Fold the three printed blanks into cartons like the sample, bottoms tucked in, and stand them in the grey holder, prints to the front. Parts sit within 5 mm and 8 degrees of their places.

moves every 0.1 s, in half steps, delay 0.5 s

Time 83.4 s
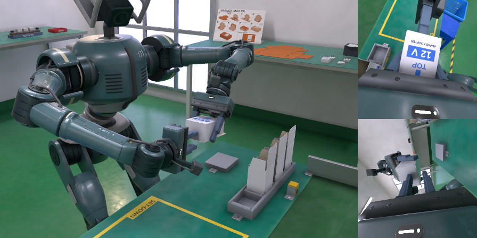C521 R512600479550518585491598484027e416568457 L516603487463570439414500551063e560565592

hold
hold
hold
R499500498500500500540 L503502497502504490500
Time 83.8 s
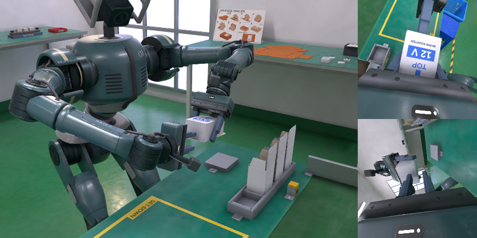C521 R511599477550524583489597479027e416566457 L516603487463570438414500551063e560565592

R496498495500500500540 L508506493504512480500
R494496490500500500540 L512512490507520468500
R493496485500500500540 L516516489509528455500
R489494481500500500535 L521514487511532448500
R484494475 L522514486511532448500
R480492470499498498500 L523514483511530448500
R477492467495494497500 L523514483511530448500
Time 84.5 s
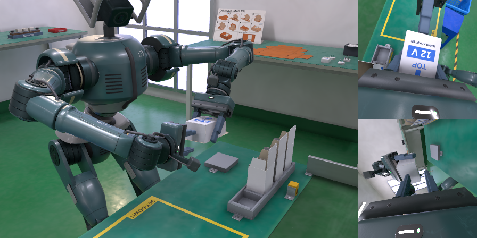C521 R510599476550524583489597479045e416566457 L517605486468576443419510558063e558563588

R476494468489492493500 L523512483511532448500
R474496472487492490500 L524512485511532448500
R474498475485490489500 L525512484511532448500
R475498477484488487500 L524510482510532447500
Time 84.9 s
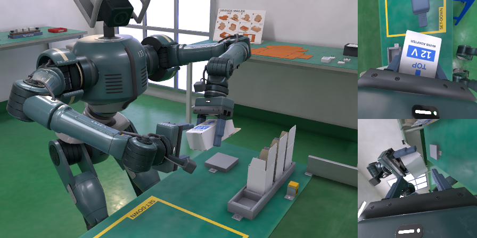C521 R507598471549524584489597478080e414566457 L522608483488589455443531576063e553557578

R477498480484488487500 L524508482511530448500
R476498481484488487500e498490501 L523506480511530448500
R476498481484488487500 L523506480511532448500
R477498483485490489500 L521506479511532448500
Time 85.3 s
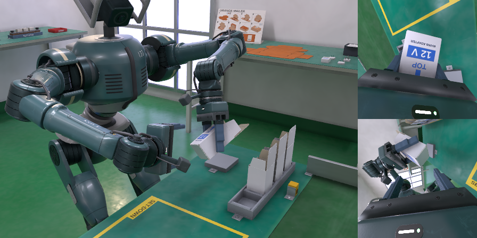C521 R501597464546529584497595469080e413566457 L527611479513592463478540589063e546552570

R480500483487490490500 L521506479511530448500
R483500486489492491500 L521506479511532448500e465488475
R488500489491492492500 L521504479510532450500
R489500491492494494500 L519502479509530452500
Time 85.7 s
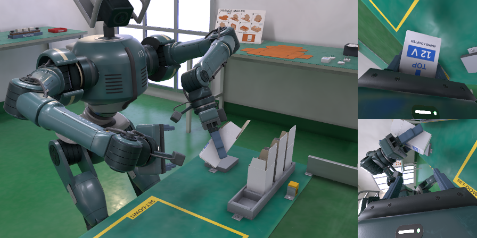C521 R496596460541535584509590458080e413564457 L532613475539584463514534593063e538549563

R492500494495496497500 L513504484507522462500
R495500497497498497500 L508502488505514475500
L503500495502508487500
hold
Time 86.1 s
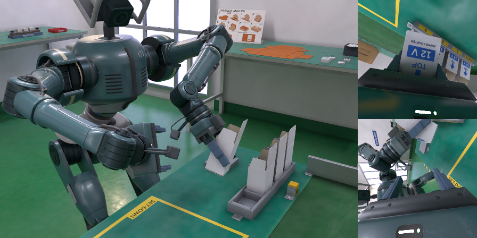C521 R492596457539540583518585451080e412564457 L536614470560568457546515588063e531547557

L500500500500500500500
L500500500
hold
hold
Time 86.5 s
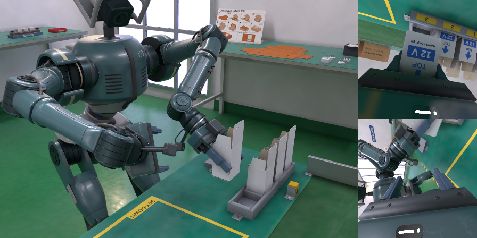C521 R491596456538541583521583449080e412564457 L538614467567557452558500581063e528547555

hold
L509506495
L521514487
L531524478
L541530471e515552493
L545534469500502500500e513554491
L545534472e506546492
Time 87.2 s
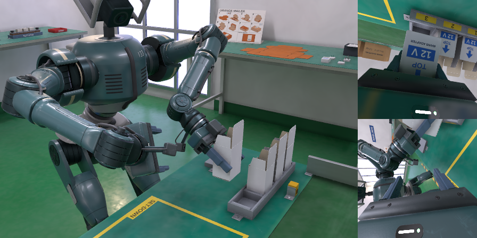C521 R491596456538541583521583449080e412564457 L538614467567557452558500581063e528547554

L530530480
L518534490
L509536498e505534496
L502538499e507540499
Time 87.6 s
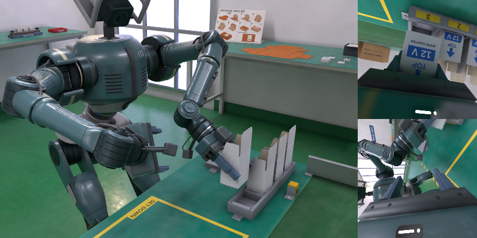C521 R491596456538541583521583449080e412564457 L546620462567557452558500581063e530557553

L500534500e506534500
L500528500
L500518500
L500510500500500500504
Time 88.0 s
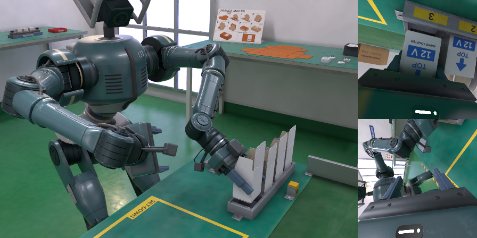C521 R491596456538541583521583449080e412564457 L552627459567557452558500581063e530564551

hold
L500504500
hold
hold
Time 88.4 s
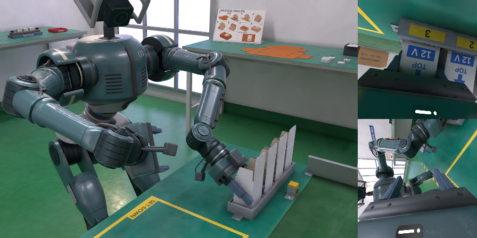C521 R491596456538541583521583449080e412564457 L552634459567557452559500581063e531570551

hold
hold
L494496502
L488490508
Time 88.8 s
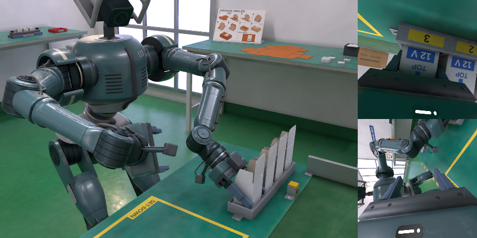C521 R491596456538541583521583449080e412564457 L552635459567557452559500581067e531570551

L473474518
L456460532
L443450541
L438446545
L440444544
L441440542500500500540
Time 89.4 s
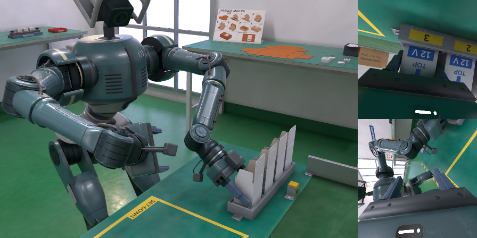C521 R491596456538541583521583449080e412564457 L548631462567557452559500581067e531567552

L446440538502500499540
L452440533502500499540
L465454524500498500533
L477470517
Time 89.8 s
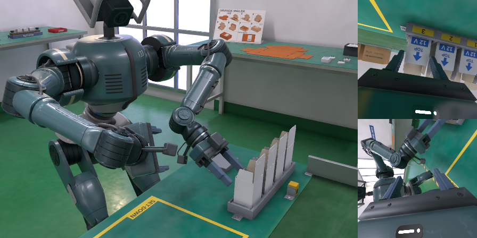C521 R491596456538541583521583449080e412564457 L536621470567557451559500581067e533556555

L489486509
hold
hold
hold
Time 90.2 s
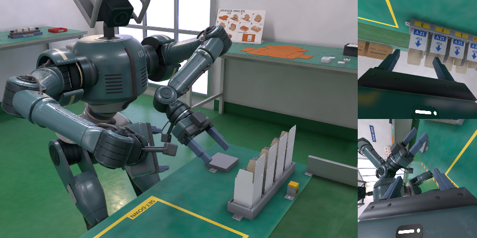C521 R491596456538541583521583449080e412564457 L526609477567556451559500581095e532546558

L499500498
hold
hold
hold
hold
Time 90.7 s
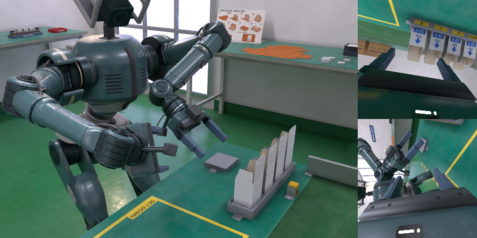C521 R491596456538541583521583449080e412564457 L525607478567556452558500581110e531545558

hold
hold
hold
hold
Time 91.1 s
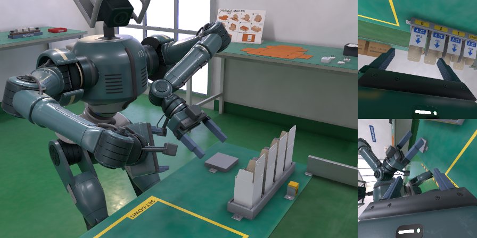C521 R491596456538541583521583449080e412564457 L525607478567556452558500581110e531545558

hold
hold
hold
hold
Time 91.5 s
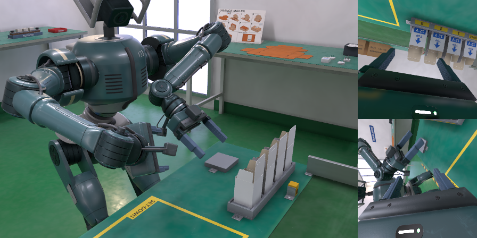C521 R491596456538541583521583449080e412564457 L525607478567556452558500581110e531545558

done
